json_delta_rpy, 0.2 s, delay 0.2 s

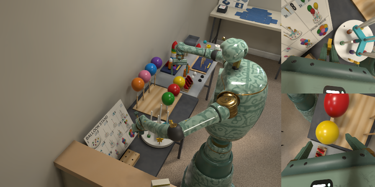R 417 -429 224, -16 41 -90, 93 36 0, 109. L 539 221 142, 24 -43 -87, -87 -50 0, 9. Base. Camera 161 1460 1497, 23 -75 -62, -95 -32 4

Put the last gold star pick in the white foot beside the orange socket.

{"left": {"position": {"x": 0.4, "y": -37.7, "z": -5.9}, "rotation": {"roll": 0.2, "pitch": 0.1, "yaw": -9.5}, "grip": 0.00}}
